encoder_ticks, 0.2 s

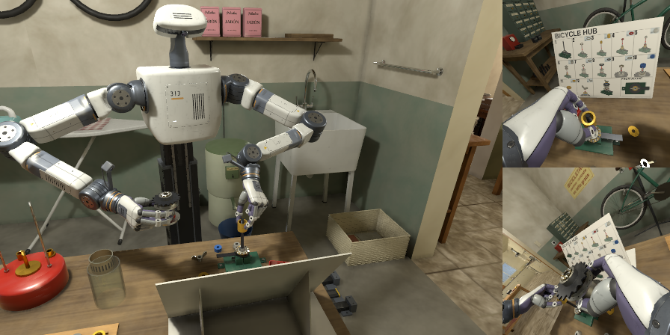R joints 7 74 -45 121 -112 -10 -108, 451 -178 998, 16 96 -22, 99 -17 -4, 32, tips 13 20 124, 24 66 125, 6 67 125, -10 43 56, -22 42 51. L joints 64 41 -93 120 20 -64 113, 499 39 922, 8 -45 -89, -99 -17 0, 14, tips 15 -27 124, 15 -67 125, 7 -45 63, -10 -42 56, -22 -42 51. Torso joints 759. Base. Camera 1230 -329 1470, -81 44 -40, 47 88 1
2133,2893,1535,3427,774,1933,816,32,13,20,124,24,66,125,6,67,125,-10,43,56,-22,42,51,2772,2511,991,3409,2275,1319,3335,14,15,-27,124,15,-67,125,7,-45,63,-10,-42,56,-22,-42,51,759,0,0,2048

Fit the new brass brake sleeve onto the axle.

2129,2896,1540,3431,779,1935,813,17,18,55,113,22,51,120,6,48,116,-10,43,55,-21,41,51,2731,2497,964,3359,2209,1361,3362,0,16,-39,121,17,-56,122,7,-45,63,-10,-41,57,-21,-42,50,758,0,0,2048
